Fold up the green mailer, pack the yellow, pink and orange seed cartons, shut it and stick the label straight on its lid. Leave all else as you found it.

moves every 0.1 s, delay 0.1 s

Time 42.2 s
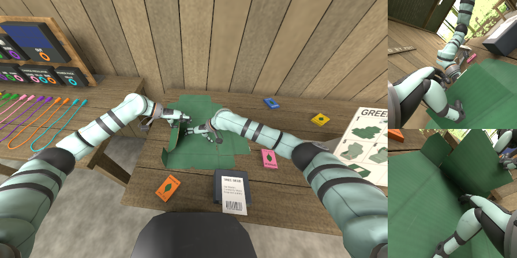C553 R506641338498600501404498529081t515469589i518610590m504611591e585589287 L491615336537593502407537495029t513489590i513432591m505462562e405586284 E500544

L477482501500499502500m500503501
L467473502499498502500m500502500
Rm499491506 L465472502499497504500m500502500
L464474502499495508500
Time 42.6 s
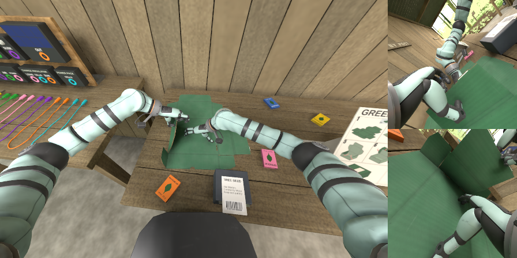C553 R506641338498600501404498529081t515469589i518610590m504611591e586589287 L484609336532595503406532494028t513489590i513432591m505464562e399581283 E500544

L466478503498494510500m500499501
L479487502499496507500
L494495501
hold
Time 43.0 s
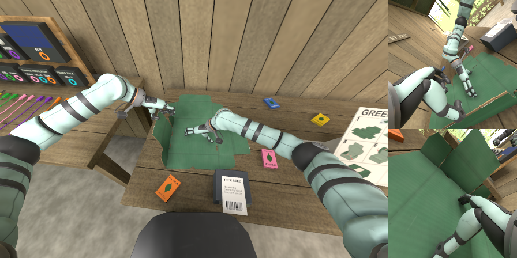C553 R506641338498600501404498529081t515469589i518610590m503611591e586589287 L470600337521598504403521486028t513489590i513432591m505464563e391571281 E500544

hold
hold
hold
R503489497 L515508500499498504500
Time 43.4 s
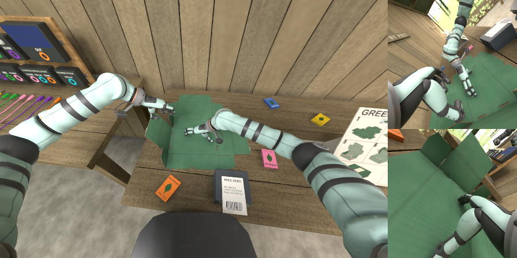C553 R506641338498600501404498529081t515469589i518610590m503611591e586589287 L470600337520598504403521486028t513489590i513432591m505463563e391570281 E500544

R506469495498500497500 L530517501498496507500
R511457493499499499500t499500500m500499500 L536519501498496509500
R518459486500498501500t498499500m501506496 L537518499499497509500
R526472477501495503500m501507495 L537518497499497509500
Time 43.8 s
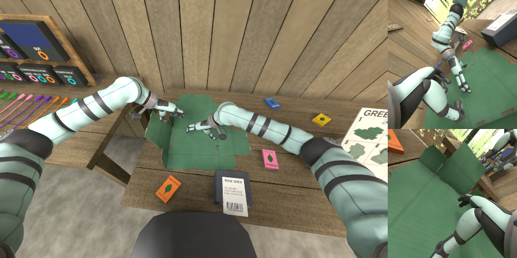C553 R509630335500600500404500528081t515469589i518610590m503603596e591582286 L481607337511599501402511482028t513489590i513432591m505463563e399571285 E500544

R534486471500491505500 L534517498499496508500
R537495470500489505500t499500499 L520510499500497505500
R537500469500490505500m500501499 L506502499
R536501468500490505500 L500499499
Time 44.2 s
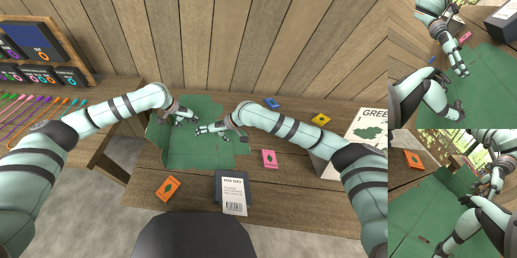C553 R522623324494600502402493517081t513469589i518610590m504610591e606579278 L493614337500600500403500477028t513489590i513432591m505463563e410571293 E500544

R536501469500490505500
R537501469500490505500
R535500470500491505500
R521500481499494503500
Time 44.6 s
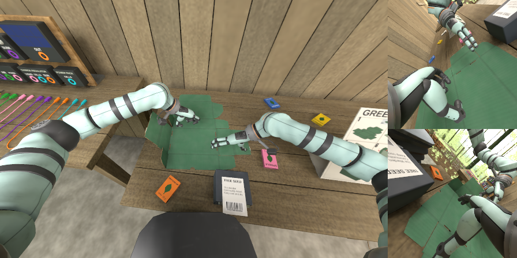C553 R538624311485599501401485503081t513469589i518610590m504611591e620577262 L494614337500600500403500477028t513489590i513432591m505463563e410571293 E500544

R506500493499498501500
hold
R499499500
hold
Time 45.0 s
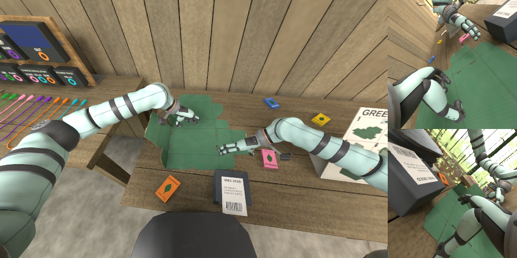C553 R544624306482598500402482498081t513469589i518610590m504611591e624576257 L493614337500600500403500477028t513489590i513432591m505463563e410571293 E500544

hold
L499498498
L498498497
hold
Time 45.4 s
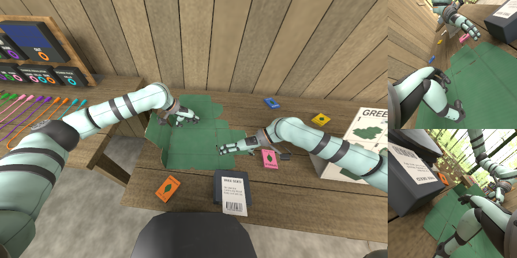C553 R544624306483598500402483498081t513469589i518610590m504611591e624576257 L493614337500600500403500477028t513489590i513432591m505463563e410571293 E500544

L499499499
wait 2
Lt500501501i500498501
Lt501507507i500490504m499498509
Lt501519510i501474504m498480528
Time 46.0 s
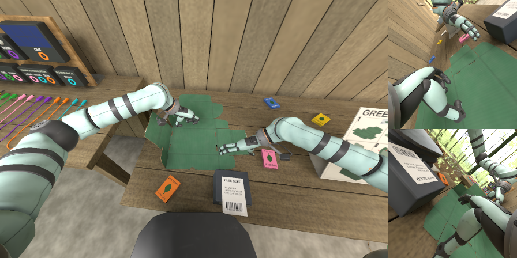C553 R544624306483598500402483498081t513469589i518610590m504611591e624576257 L493614337500600500403500477028t513489590i513432591m505463563e410571292 E500544

Lt501530506i503467500m498448533
Lt499535493i505470495m499435521
Li504481494m500442502
Lt499515491i503490496
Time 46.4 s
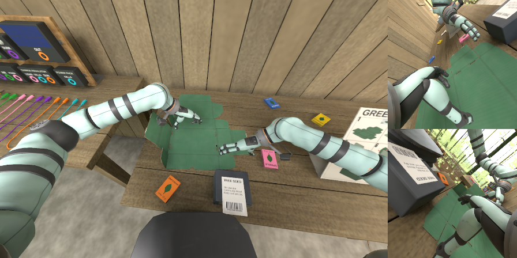C553 R544624306483598500402483498081t513469589i518610590m504611591e624576257 L493614337500600500403500477081t514516599i515400594m503422598e410571292 E500544

hold
Lt500503496
Rt500500501i499499501 Lt500501498
Rt500503504i498495505m499489504 Lm500499499
Rt501509509i496488510m500453503
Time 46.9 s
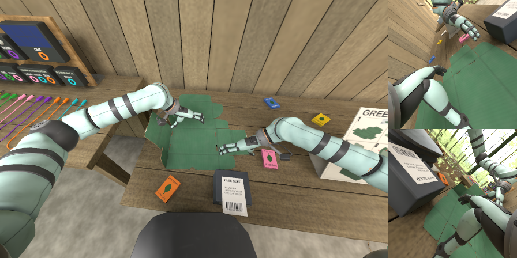C553 R544624306483598500402483498081t513469589i518610590m504611591e624576257 L493614337500600500403500477081t513531589i518390590m504390591e410571292 E500544

Rt501516512i496482512m501433484
Rt500517511i497483510m502441471
Rm502468468
Rt499507503
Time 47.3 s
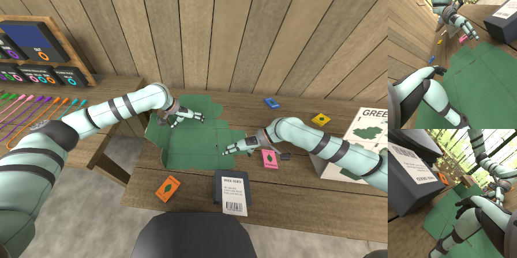C553 R544624306483598500402483498071t513485601i514593602m504543575e624576257 L493614337500600500403500477081t513531589i518390590m504389591e410571292 E500544

Rm500497493
Rm500499498
R500506499t500506501i499495501 L499506499
R500522499t500509500i499491498 L500520499
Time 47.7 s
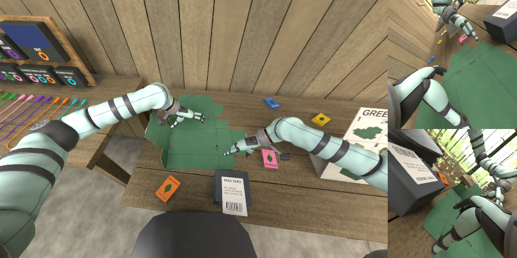C553 R544624306483598500402483498061t513489603i513588604m505537563e624576257 L493614337500600500403500477081t513531589i518390590m504389591e410571292 E500544

R499525499t500512496i500488493 L500530499500500501500
R499513499t500513490i500490490 L500534499
Rt500512487i500490487 L499534499
Rt500510493i500496497 L499534499500500501500
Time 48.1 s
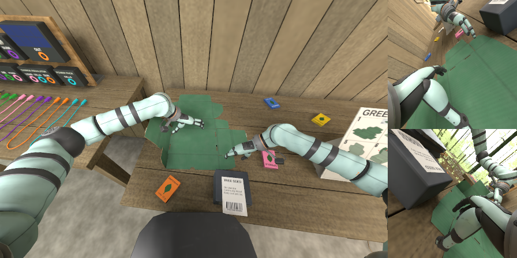C553 R544632306482598500402482498041t513502601i513574599m505537563e622581256 L493626337499600500403499477081t513531589i518390590m504389591e411578291 E500544

Rt500510499i501490498m500500498 L499528499
Rt500501498i500499498m500500499 L499518499
Rt500504498i501495498 L500510499
Rt501513495i502488496m500500498 L500508498
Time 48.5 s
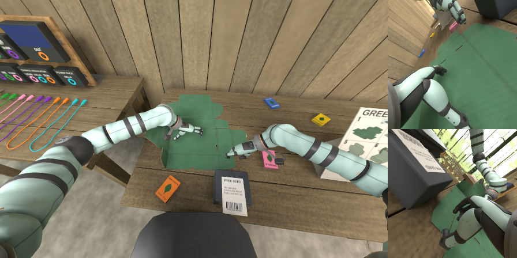C553 R544632306483598500402483498026t513513594i513565594m505537562e622581256 L493639337498600499403498477081t513531589i518390590m504389591e414585289 E500544

R499499499t500499498i500502499m500500501 L499507498
L499509499m500501501
L500510499
Lm500503503
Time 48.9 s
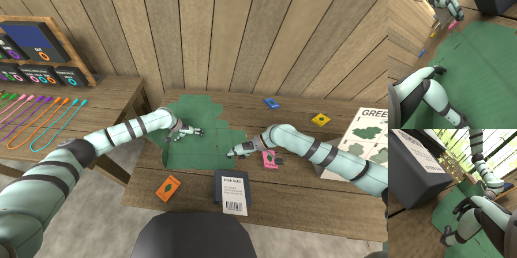C553 R544632307483598500402483498023t514515591i514564592m505537562e622581257 L493642338500600501403500477081t513531589i518389589m504387588e415587288 E500544

Li500502501m500503504
Lm500504505
hold
Lm500505505
Lt500499501i499502501m500505505
R501499502 Lm500505506
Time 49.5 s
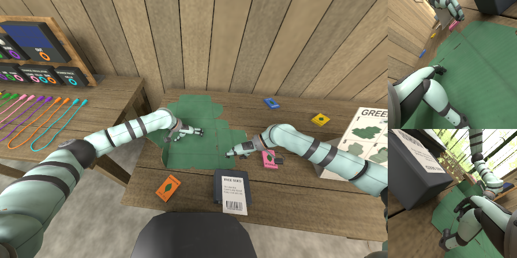C553 R544633307483598500402483498028t513511590i513568592m505537562e622581257 L494642338501600501403501477081t513532588i518389589m503387589e415587289 E500544

Lm500506506
Lm500506506
Lm500507506
Lt500499501i500501501
R500500500 Lt500499502m500507507
R498507500
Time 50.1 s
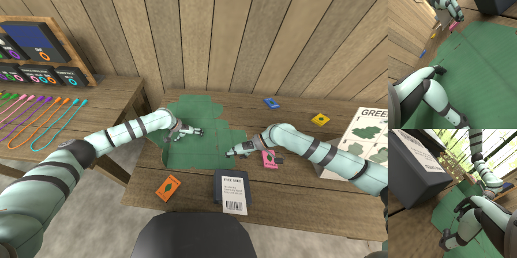C553 R544633307483598500402483498028t513511590i513568592m505537562e622581258 L494642338501600501403501477081t513532588i517390590m503388590e415587289 E500544

R496516501 L499509499m500508506
R496517501 Lt499499502m500508506
R496513500 Li501500500m500509506
R494507501 Li501499500
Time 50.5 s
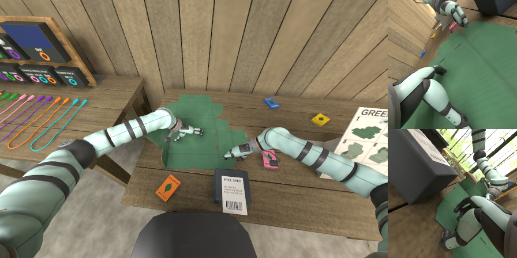C553 R542639308483598500402483498028t513511590i513568592m505537562e620585258 L493642338501600501403501477081t513531589i517391590m504388590e415587289 E500544

R493501501 Lt499499501m500509506
R495499501 Lt498499501m500510506
R497498500
R498494500500500503500
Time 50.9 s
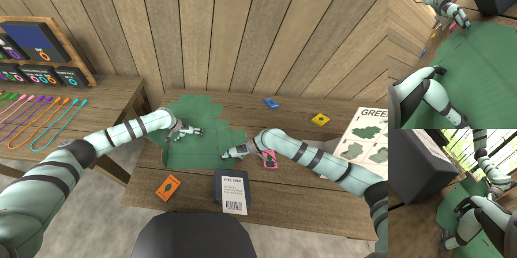C553 R540640308483599500402483498030t514510591i513568592m505537563e618587259 L493642338501600501403501477081t513531589i518390590m504388590e415587289 E500544

R499490500500500506500 Lt499499501m500510506
R498486500499500510500t499501500
R497482500499500514500 Lm500511507
R495480500500500517500t499502499 Li499500500
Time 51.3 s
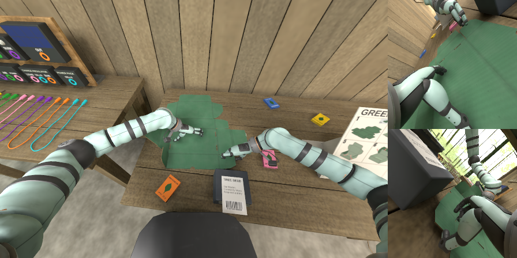C553 R539634308469595499405469498031t513509591i513568592m505537563e619588255 L493642338501600501403501477081t513531589i518390590m504388590e414587289 E500544

R492479501500500518500 Lt498499501
R487480501500500513500t499504499 Lm500512507
R481481501500500508500t499504499
R474484502
